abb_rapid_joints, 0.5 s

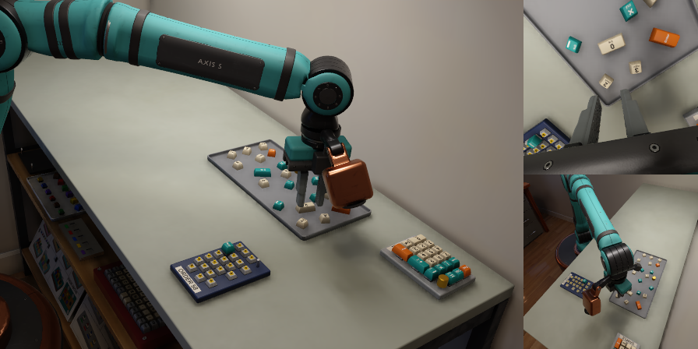R joints 33 17 82 0 81 74, 705 -421 69, -1 0 -100, 96 -29 -1, 26. Camera 138 -1164 658, 45 73 -51, 87 -48 8
MoveAbsJ [33.0,17.0,81.6,-0.4,81.3,74.1], vmax, fine, tool0;
g_MoveTo 26.0;

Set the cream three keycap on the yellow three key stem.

MoveAbsJ [31.0,20.6,79.6,-0.3,79.4,82.0], vmax, fine, tool0;
